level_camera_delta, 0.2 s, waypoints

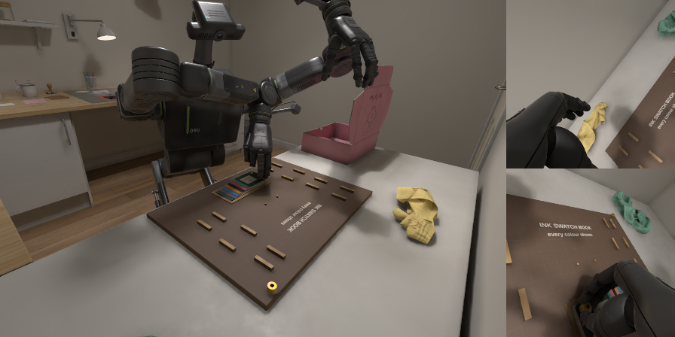R 40 317 663, 0 100 1, -2 1 -100, 5, tips 14 36 124, 24 56 124, 7 58 126, -10 43 56, -22 42 51. L 215 54 654, 0 100 0, -47 0 88, 96, tips 15 12 123, 21 -106 124, 4 -106 125, -13 -107 122, -28 -104 102. Camera 1121, 2 42 91, 100 -4 0

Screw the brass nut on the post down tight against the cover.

R501500499500500500495t509520492i498494498m499488494r500500500l501499501 L500500500
